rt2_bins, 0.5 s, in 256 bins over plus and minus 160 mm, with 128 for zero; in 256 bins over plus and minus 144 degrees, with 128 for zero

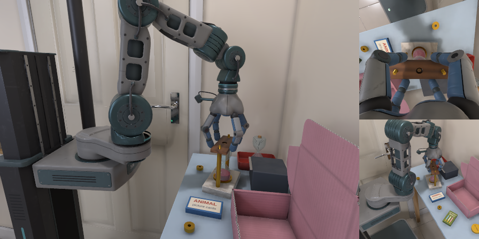R 481 18 161, 0 0 -100, 92 39 0, 78, tips 0 -49 157, 49 0 157, 0 48 158, -48 0 158. Base. Camera 388 -638 406, -8 96 -26, 100 8 0

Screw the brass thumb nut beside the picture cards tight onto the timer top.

0 128 128 132 128 128 128 115 128 127 128 130 128 128 128 130 128 126 128 128 128 128 128
